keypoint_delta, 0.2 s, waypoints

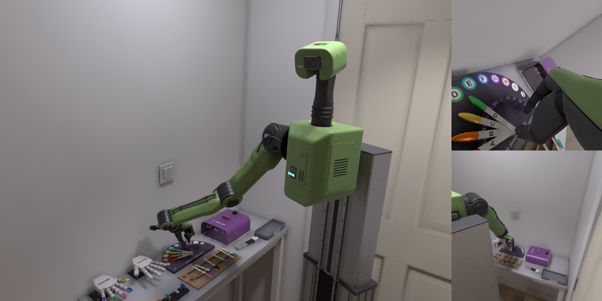R -154 824 1379, 30 95 6, 29 -15 95, 11, tips 15 29 124, 15 65 125, 6 44 74, -10 40 66. Base. Camera 902, 1 26 96, 100 -3 0

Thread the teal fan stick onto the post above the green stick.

R500494503500500511489503503t500504500i500496500m500500500r500500499 B500500500
